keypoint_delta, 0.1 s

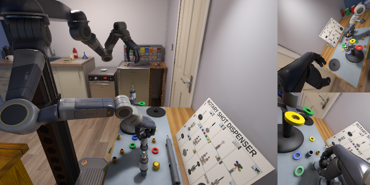R 27 466 518, 0 100 0, 83 0 55, 28, tips 15 24 124, 24 67 125, 7 67 125, -10 40 62, -21 40 57. L -41 192 938, 0 100 0, -80 0 59, 44, tips 15 -17 124, 24 -76 125, 6 -76 125, -10 -40 66, -22 -39 59. Base. Camera 565, 0 42 91, 100 0 0

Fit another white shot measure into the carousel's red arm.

R497467501513499509488499492t501513497i499494498m500493498r500500498l501501499 L500500500t500500500i500500500m500500500r500500500l501500499 B500500500
